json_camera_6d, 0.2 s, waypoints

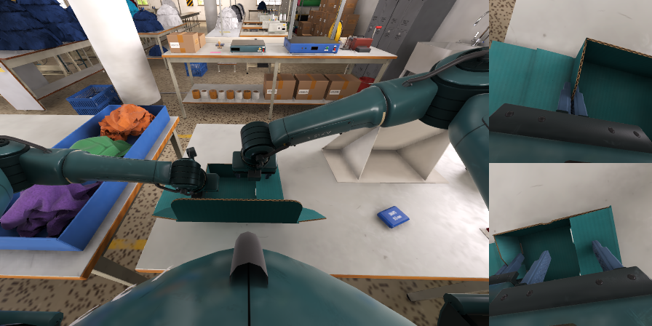R 26 37 515, 1 39 92, 100 1 -1, 80. L -132 85 570, 1 28 96, 100 0 -1, 3. Base. Head 1 45. Camera 1288, 0 -71 -71
{"right": {"position": [0.026, 0.037, 0.515], "rotation": [0.012, -0.921, 0.389, 1.000, 0.009, -0.010], "gripper": 0.080}, "left": {"position": [-0.132, 0.085, 0.570], "rotation": [0.002, -0.960, 0.280, 1.000, 0.000, -0.006], "gripper": 0.003}, "base": [0.000, 0.000, 0.000], "head": [0.018, 0.786]}

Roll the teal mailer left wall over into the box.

{"right": {"position": [0.027, 0.038, 0.518], "rotation": [0.013, -0.922, 0.388, 1.000, 0.012, -0.005], "gripper": 0.080}, "left": {"position": [-0.133, 0.090, 0.578], "rotation": [-0.001, -0.967, 0.255, 1.000, -0.002, -0.003], "gripper": 0.000}, "base": [0.000, 0.000, 0.000], "head": [0.019, 0.784]}
